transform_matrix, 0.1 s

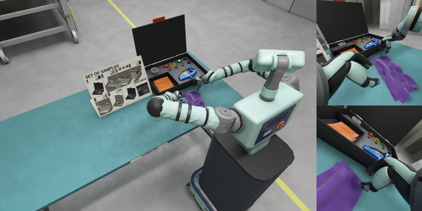R 545 -50 51, 4 14 -99, 98 -21 1, 31, tips 12 17 104, 18 61 106, 3 61 106. L 445 146 122, -22 -60 -77, -94 34 1, 40, tips 12 -13 104, 18 -66 105, 3 -66 105. Base. Camera -321 802 1180, 57 -34 -75, -52 -85 0
right matrix: 0.206 0.978 0.041 0.545 0.968 -0.210 0.139 -0.050 0.144 0.012 -0.989 0.051; gripper: 0.031; thumb: 0.012 0.017 0.104; index: 0.018 0.061 0.106; middle: 0.003 0.061 0.106
left matrix: -0.258 -0.940 -0.222 0.445 -0.723 0.340 -0.601 0.146 0.641 0.005 -0.768 0.122; gripper: 0.040; thumb: 0.012 -0.013 0.104; index: 0.018 -0.066 0.105; middle: 0.003 -0.066 0.105
base: 0.000 0.000 0.000

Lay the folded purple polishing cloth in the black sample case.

right matrix: 0.215 0.976 0.042 0.545 0.966 -0.219 0.137 -0.052 0.143 0.011 -0.990 0.048; gripper: 0.033; thumb: 0.012 0.016 0.104; index: 0.018 0.062 0.106; middle: 0.003 0.062 0.106
left matrix: -0.258 -0.940 -0.222 0.445 -0.723 0.340 -0.601 0.146 0.641 0.006 -0.768 0.122; thumb: 0.012 -0.014 0.104
